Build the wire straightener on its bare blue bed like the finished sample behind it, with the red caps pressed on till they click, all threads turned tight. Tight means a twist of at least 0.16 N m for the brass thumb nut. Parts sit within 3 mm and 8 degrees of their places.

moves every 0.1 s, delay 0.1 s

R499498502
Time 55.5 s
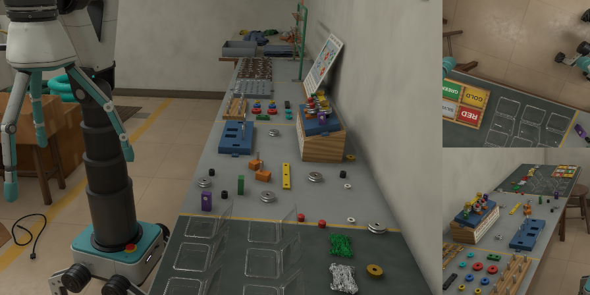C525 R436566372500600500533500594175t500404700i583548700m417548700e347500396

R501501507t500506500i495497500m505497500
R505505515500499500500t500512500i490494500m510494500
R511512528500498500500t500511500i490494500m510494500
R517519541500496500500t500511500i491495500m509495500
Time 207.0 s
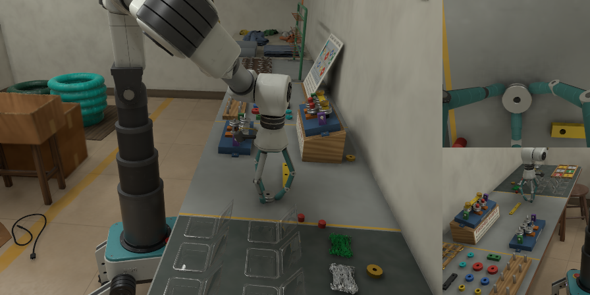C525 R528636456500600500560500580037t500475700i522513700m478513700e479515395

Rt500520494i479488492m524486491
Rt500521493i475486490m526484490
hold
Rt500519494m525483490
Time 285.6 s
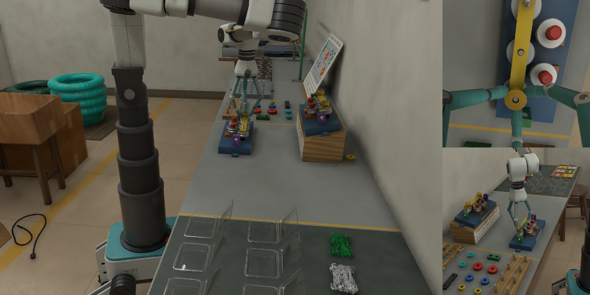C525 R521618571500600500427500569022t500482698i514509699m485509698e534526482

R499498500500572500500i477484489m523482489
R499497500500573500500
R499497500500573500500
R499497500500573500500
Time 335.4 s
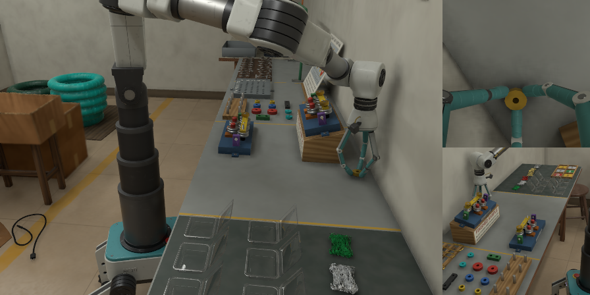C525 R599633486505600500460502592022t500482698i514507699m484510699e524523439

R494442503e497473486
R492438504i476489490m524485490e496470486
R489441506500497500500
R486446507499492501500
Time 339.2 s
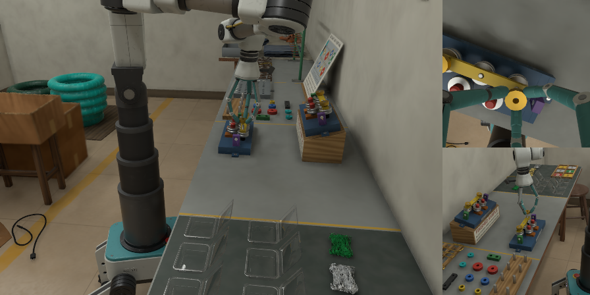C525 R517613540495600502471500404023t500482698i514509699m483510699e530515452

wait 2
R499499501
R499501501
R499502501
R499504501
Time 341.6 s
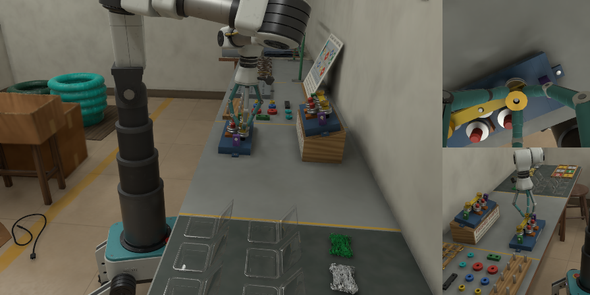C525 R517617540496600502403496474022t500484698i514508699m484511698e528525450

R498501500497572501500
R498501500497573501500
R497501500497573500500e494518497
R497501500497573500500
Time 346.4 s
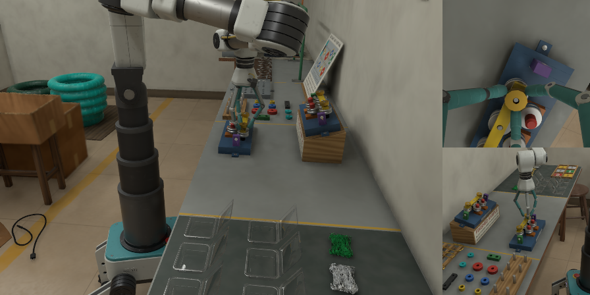C525 R517618541499600500400499502029t500479698i517510699m481511699e529524452

R499499501500428499500t500499500i502501500m500501500
R499499501500432499500t500498501i504502500
R499499501500451500500m499501501
R499499500500473500500t500498501
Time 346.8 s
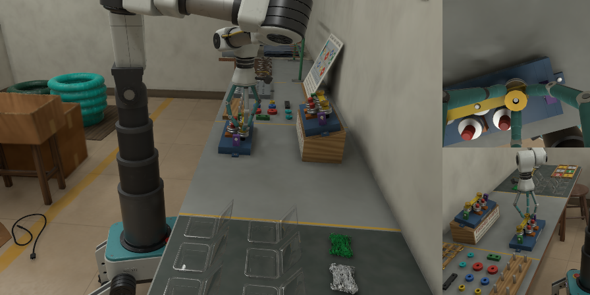C525 R517618541500600500429500429032t500478699i520512699m481511699e530519454

hold
Rm499500500
hold
hold
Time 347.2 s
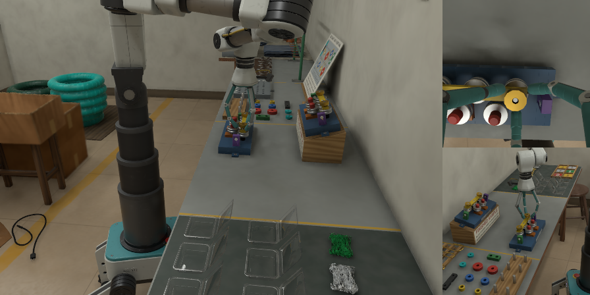C525 R517618540500600500441500419035t500476699i521512699m479512699e530518454

R499499501499502500500t500505500i496497500m504498500
R499499501499504500500
R499499501500505500500t500505500i496497500m504498500
R499499501500505500500t500504499i496498499m505497499
R499499501500505500500t500509497i490494496m512493496
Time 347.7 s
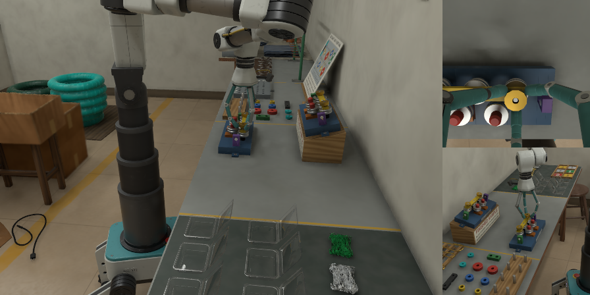C525 R517618541500600500438500422027t500481700i517509699m482511700e530518454

R499499501500509500500t500510496i489494495m512492495
R499499501500527500500t500510496i489494496m512491495e498504496
R499498500500547499500t500511496i487493495m513489494
R499498500500563499500t500514496i484491494m516488493
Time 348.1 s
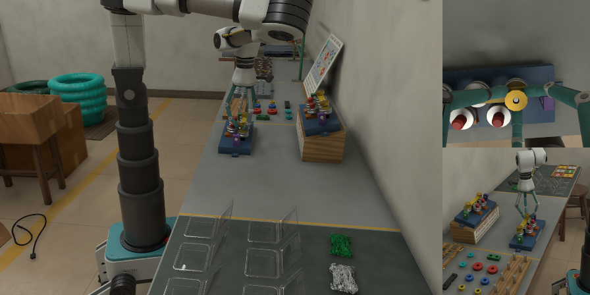C525 R517618541499600500424500435024t500482699i515509698m484511699e530520454

R499498501500569500500i483491494m517487493
R499498501500572500500t500515495
R499498501500572500500
R499498501500572500500e494518493
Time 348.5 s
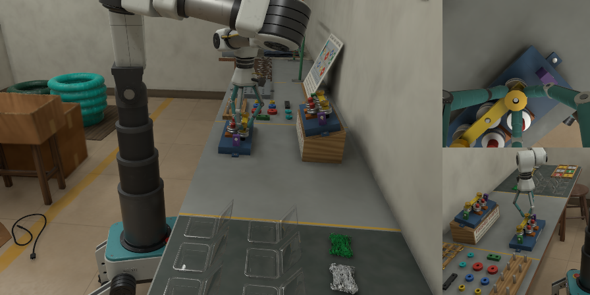C525 R517618541499600500400499508023t500482698i515509698m484510699e528527452

R499498501500572500500
R499498501500572500500i484489493m517486492
R499497500500572500500
R499497500500571500500
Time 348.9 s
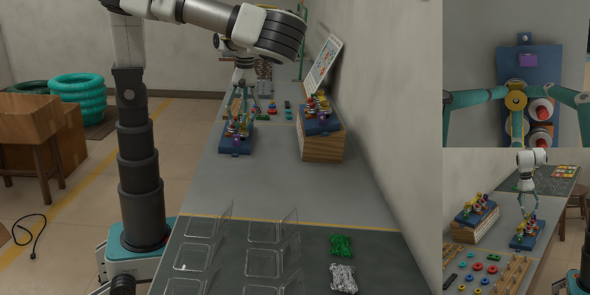C525 R517618541499600500439499579023t500482698i515509698m484510699e526534450

R499497500500571500500
R499497500500572500500t500516495i480488492m520484491e492517496
R499497500500572500500t500519493i477487490m523482489
R499497500500572500500t500521492i474485488m525481487
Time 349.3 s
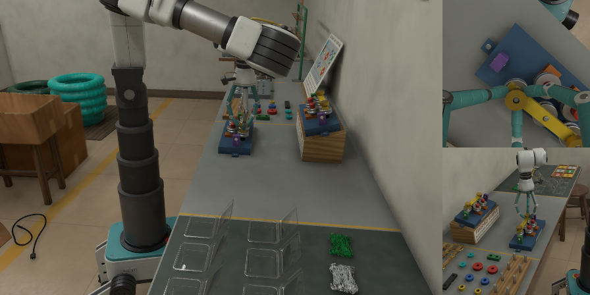C525 R517618541499600501517499599023t500482698i515509698m484510699e523541449

R499497500500572500500
R499497500500572500500t500520493
R499496500499572500500e490520499
R499496500499571500500e490519500
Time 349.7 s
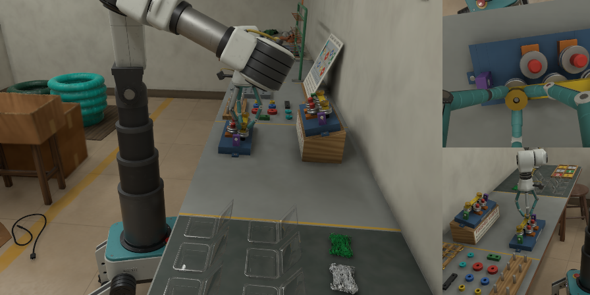C525 R517618541500600501584500554023t500483698i515509698m485510698e519548449

R499496500500571500500e490518500
R499496501500572499500
R499496501500572499500
R499496501500572500500m524483489
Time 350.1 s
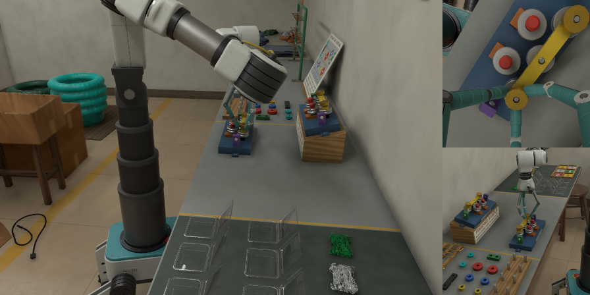C525 R517618541500600500597500474022t500482698i516508698m484508698e516556450

R499496501500568500500e486521502
R499496500500549500500
hold
Rm525485489
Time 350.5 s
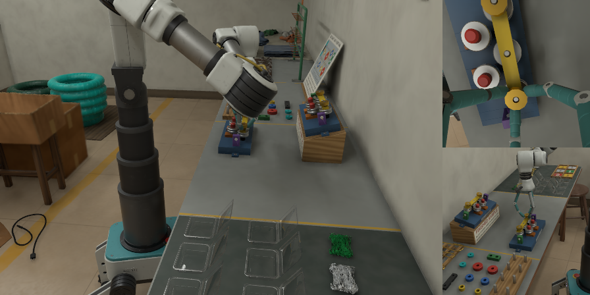C525 R517618541499600500556500417022t500482698i515508698m484507698e512562451

hold
R499496501500500499500
hold
hold
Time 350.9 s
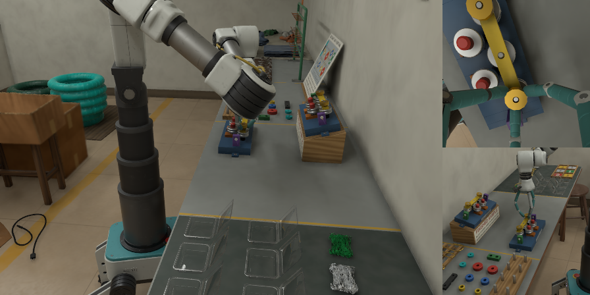C525 R517618541500600500553500415022t500482698i515508698m484508698e512562451

hold
R499496500500498500500t500511497i487492495m513493495
R499496500500493500500t500499500i500500501m500500501
R499496500500473500500i501500500m499500500
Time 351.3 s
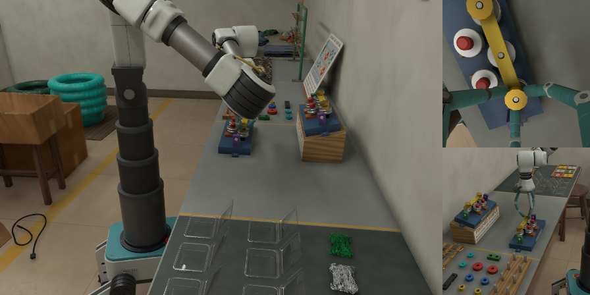C525 R517618541500600500555500416025t500481699i516508699m483508699e512562451

R499497501500451500500t500499499i501501499m499500499
R499498501499435500500t500499499i501501499m499501499
R498499501499429500500t500499500i502501500e516474495
R498500500499427500500t500499500i501500500m499501500
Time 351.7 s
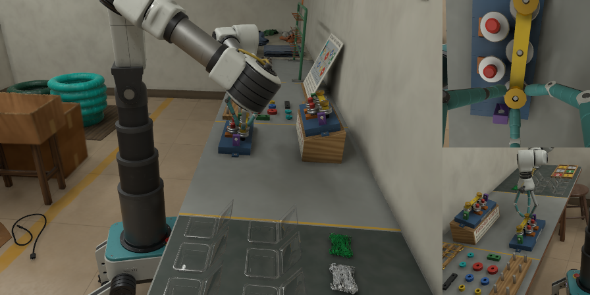C525 R517618541500600500594500465029t500478698i518510698m481509698e516556450

R499499500500427500500i501500500m499501500
R499499501500426501500t500499501i502501501m499502501
R499499501500427501500e511475497
R499499501500427500500i501501500m499501500
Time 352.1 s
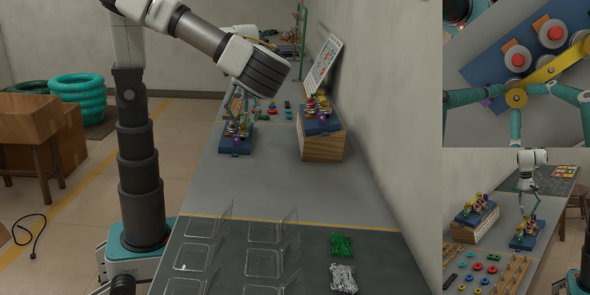C525 R517618541500600500588500548033t500477699i520511699m480511699e520548449

R499499500500427500500t500499500m499501500
R499499501500426500500i501501500
R499499501499426500500t500499500e510476501
R499499501499427500500
